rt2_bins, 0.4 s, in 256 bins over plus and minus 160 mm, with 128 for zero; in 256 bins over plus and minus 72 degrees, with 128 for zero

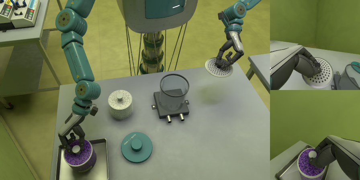R 596 -526 114, 60 3 -80, 5 -100 0, 9, tips 15 29 124, 15 61 126, 7 45 63. L 462 119 215, 23 -67 -71, -95 -32 -1, 5, tips 16 -32 124, 16 -59 126, 7 -45 63. Base. Camera 915 -379 810, -58 16 -80, 29 96 -3

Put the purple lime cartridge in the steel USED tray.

0 128 127 129 128 128 128 220 129 125 128 128 132 127 128 128 128 128 128 128 128 128 128 255 128 128 128 128 128 128 128 128 128 128 128 128
